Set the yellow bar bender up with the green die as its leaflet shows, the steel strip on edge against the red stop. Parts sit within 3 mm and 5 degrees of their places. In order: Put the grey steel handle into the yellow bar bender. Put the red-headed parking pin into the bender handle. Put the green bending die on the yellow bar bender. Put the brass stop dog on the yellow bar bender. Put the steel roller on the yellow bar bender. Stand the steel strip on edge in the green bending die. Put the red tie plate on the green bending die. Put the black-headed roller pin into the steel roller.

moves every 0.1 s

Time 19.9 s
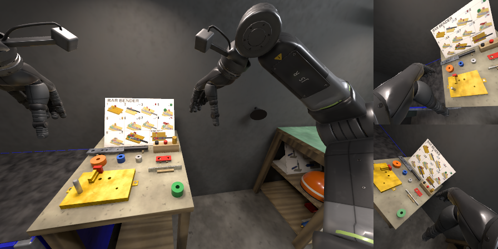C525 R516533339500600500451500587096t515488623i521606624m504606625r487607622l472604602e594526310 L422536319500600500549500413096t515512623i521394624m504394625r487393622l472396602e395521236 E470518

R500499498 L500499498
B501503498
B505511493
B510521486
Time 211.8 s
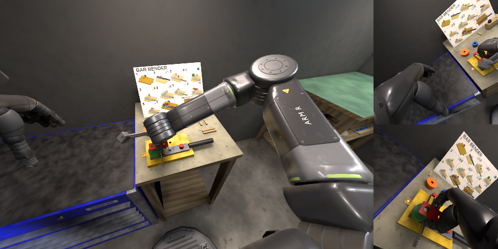C544 R473608334499600504471496596032t514518624i523564626m506565625r490543556l478542551e554534326 L424556295501600501529500404096t515513623i521394624m504394625r488393621l472397603e370548241 E483540

R501504499
R501503500
R501502500
R501502499
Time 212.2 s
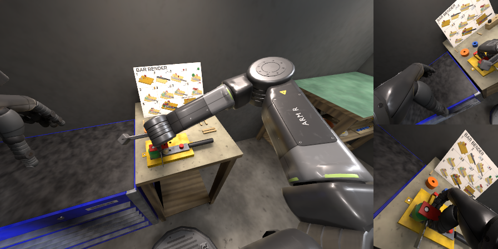C544 R472610335499600503471496596032t514518624i523564626m506565625r490543556l478542551e553535326 L424556295501600501529500404096t515513623i521394624m504394625r488393621l472397603e370548241 E483540

R501501499
hold
hold
R502499499
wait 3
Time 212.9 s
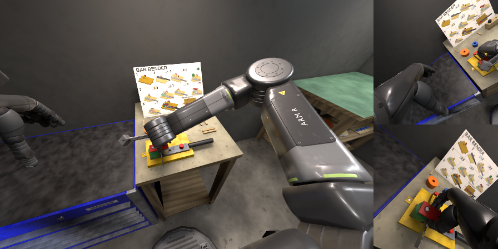C544 R473611334499600504471496596032t514518624i523564626m506565625r490543556l478542551e553536326 L424556295501600501529500404096t515513623i521394624m504394625r488393621l472397603e370548241 E483540

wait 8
R501500499501500499500
R501502499501501499500
R501503499501501499500
R501502499
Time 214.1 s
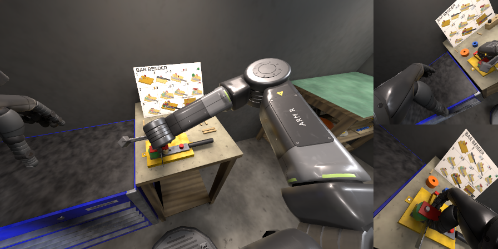C544 R473612334500600504471496596032t514518624i523564626m506565625r490543556l478542551e552536326 L424556295501600501529500404096t515513623i521394624m504394625r488393621l472397603e370548241 E483540

R501501499
R501501500
R501501500
hold
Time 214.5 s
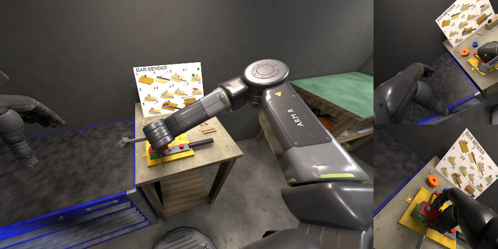C544 R472613335501600505471496596032t514518624i523564626m506565625r490543556l478542551e551537326 L424556295501600501529500404096t515513623i521394624m504394625r488393621l472397603e370548241 E483540

hold
Rt502513498i500494498
hold
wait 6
R501499499t501510499i499496499m500495498
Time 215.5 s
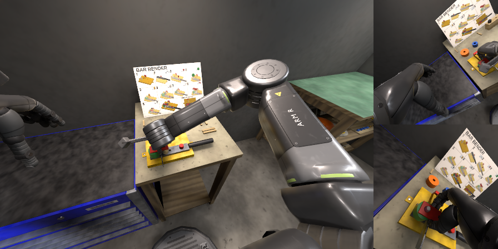C544 R472613335501600505471496596032t515518624i524564625m506565625r490543556l478542551e551537326 L424556295501600501529500404096t515513623i521394624m504394625r488393621l472397603e370548241 E483540

Rt500503500i500499500m500498500
R501498499t500499500i500501500m500501500
R501497499t500499500i500501500m500501500
R501496499t500498500i500502500m500502500
